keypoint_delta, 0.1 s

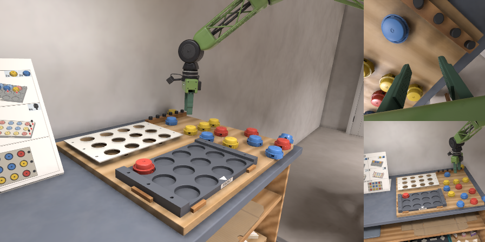R 37 239 979, 0 100 0, -13 0 99, 54. Base. Camera 301, 1 28 96, 100 -5 0

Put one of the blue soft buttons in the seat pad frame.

R473500481
